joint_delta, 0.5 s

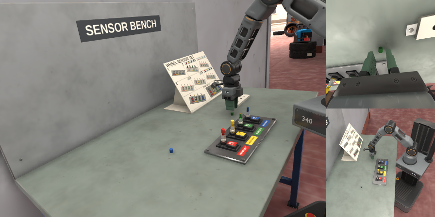R joints 72 44 107 0 29 -12, 196 -417 46, 0 0 -100, -87 -50 0, 28. Torso joints 545. Base. Camera 794 404 435, -28 -90 -34, -93 34 -13

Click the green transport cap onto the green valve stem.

R500528491500481500500 B500500500
